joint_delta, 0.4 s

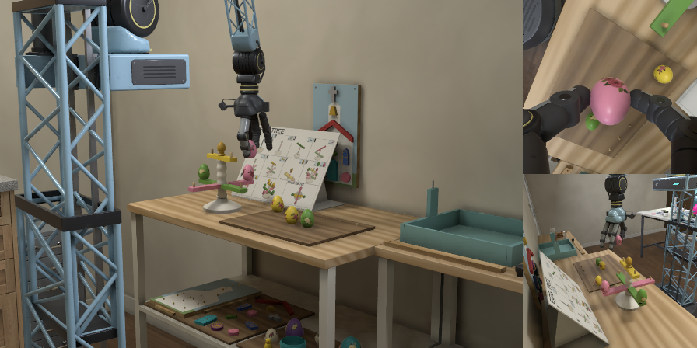R joints -23 49 3 112 -7 19 -3, 608 252 242, 1 0 -100, 83 56 1, 38, tips 0 -32 176, 30 99 174, 0 29 178, -30 99 174. Torso joints 863. Camera -668 -1558 527, 58 80 -16, 81 -59 -1

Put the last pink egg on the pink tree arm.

R439488536470451549449485t500505499i500498501m500492498r500498501
